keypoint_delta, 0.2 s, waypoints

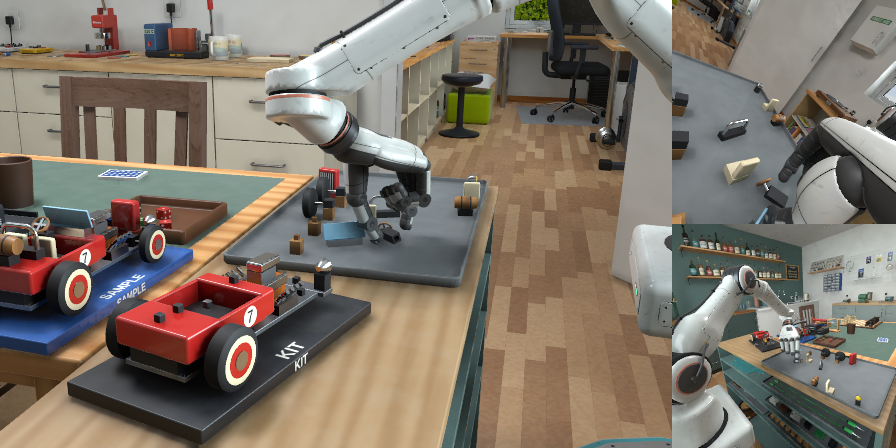R 91 355 1131, 16 98 15, 83 -22 52, 20, tips 22 38 176, 22 96 178, 9 62 105, -14 57 94, -30 56 85. Base. Camera 1137, 0 30 95, 100 -1 0

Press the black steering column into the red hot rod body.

R500502501505499502496501496t500503500i500495499l500500500 B500500500
